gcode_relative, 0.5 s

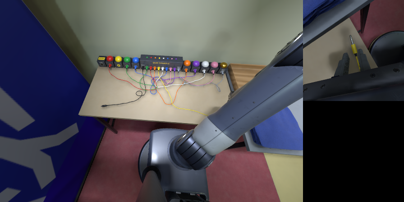R 286 -305 59, -7 -34 -94, -97 25 -1, 24. Base. Head 5 62. Camera 5 158 729, 47 4 -88, 9 -100 0

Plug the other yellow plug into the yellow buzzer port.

G91 G1 X-1.7 Y-1.5 Z0.0 A0.2 B-0.1 C-0.2 S24.2
